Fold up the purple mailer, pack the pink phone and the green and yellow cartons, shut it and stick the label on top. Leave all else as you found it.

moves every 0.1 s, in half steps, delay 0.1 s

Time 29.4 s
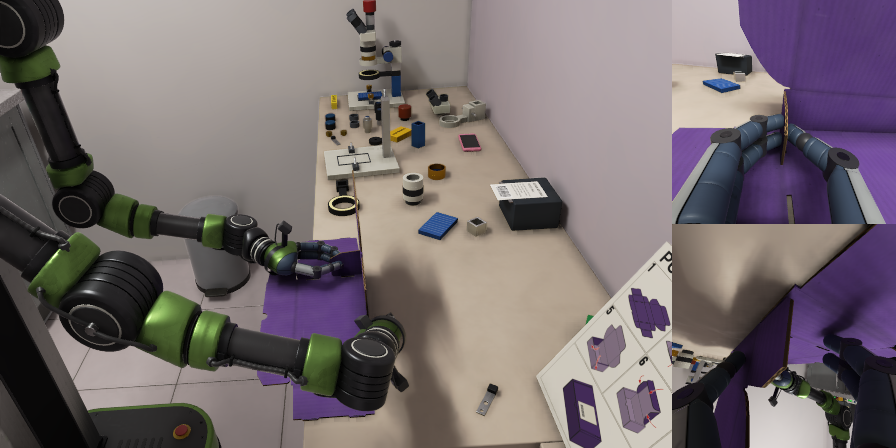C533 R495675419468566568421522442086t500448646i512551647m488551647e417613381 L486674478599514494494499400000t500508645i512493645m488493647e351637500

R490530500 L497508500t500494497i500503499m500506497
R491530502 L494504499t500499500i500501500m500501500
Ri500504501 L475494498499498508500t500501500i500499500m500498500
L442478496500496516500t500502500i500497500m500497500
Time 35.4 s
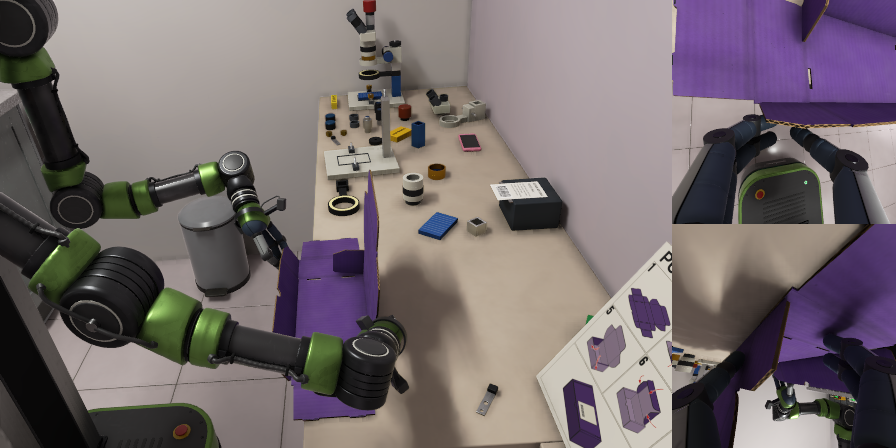C533 R495675418468567567420519443086t500448645i512550647m488551647e419611381 L456679488545584469488471405013t500515645i512485647m488485647e348637499

L571464504501500523500
L570462491503500526500i500500499
Ri500521498 L563462476504498530500
Rt500501501i500521498 L555466460505498532500
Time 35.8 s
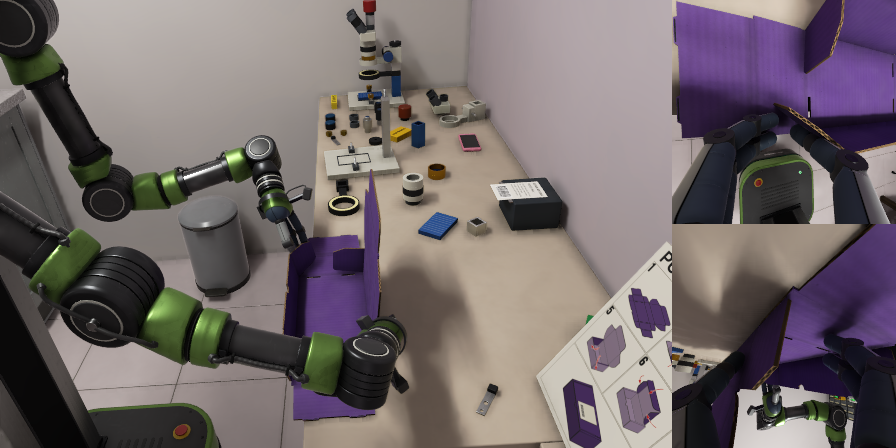C533 R495675418468567567420519443086t500448645i512551646m488551647e419611381 L467673489533589468492469405013t500515645i512486647m488485647e364636503

L546472446504498530500
L533482436506498529500t500502501
L521490428504498527500
L507502427506498526500t500502501
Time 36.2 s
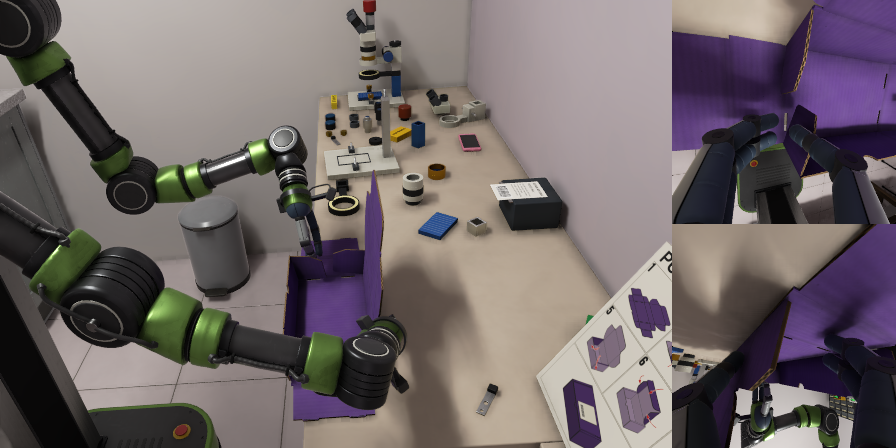C533 R495675418468567567420519443087t500447645i512551646m488551647e419611381 L474669480517594471498471404012t500515645i512486646m488485647e379633504

L496510426505500525500t500502501
Rt500502500 L480522428506500526500
L471526433506500526500
L475522454505500519500
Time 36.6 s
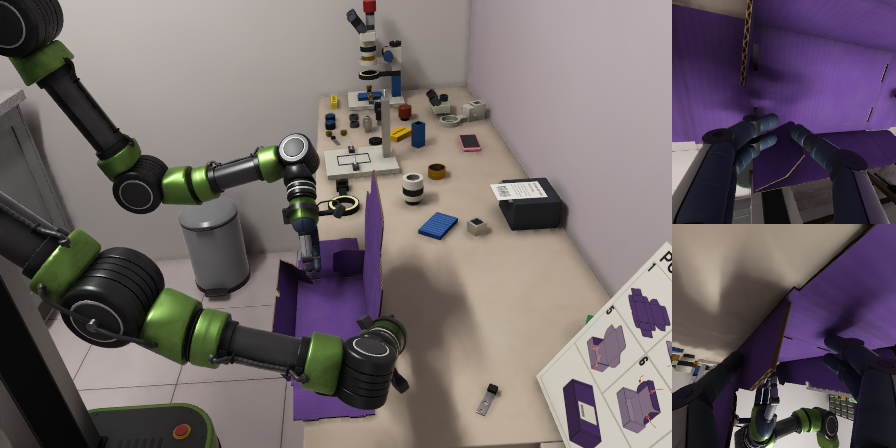C533 R495675418468567567420519443087t500447645i512551646m488551647e419612381 L473671468502596474503474404014t500516646i512486646m488485647e385631500

Rt500503500 L485506479t500501500
L490464510501500494500t500500499
L487424534498500481500t500499499
L480404548496500473500m500501500
